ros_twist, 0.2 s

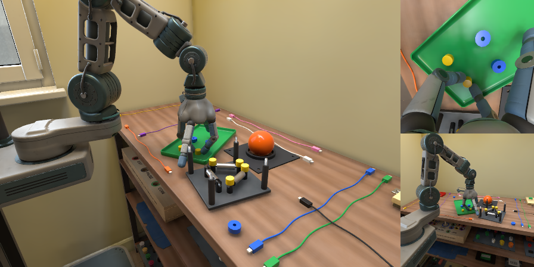R 444 -228 22, 0 0 -100, 61 -79 0, 16, tips 0 -17 158, 124 0 138, 0 18 158, -124 0 138. Base. Camera 95 -787 345, 50 78 -38, 83 -55 -3

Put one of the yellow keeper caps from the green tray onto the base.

twist: {linear: {x: 0.000, y: 0.000, z: 0.000}, angular: {x: 0.00, y: 0.00, z: 0.00}}
gripper: {position: 0.000}
thumb: {thumb_x: 0.000, thumb_y: 0.021, thumb_z: -0.014}
index: {index_x: -0.027, index_y: 0.000, index_z: 0.022}
middle: {middle_x: 0.000, middle_y: -0.036, middle_z: -0.021}
ring: {ring_x: 0.019, ring_y: 0.000, ring_z: 0.022}
cmd_vel: {linear: {x: 0.000, y: 0.000}, angular: {z: 0.00}}
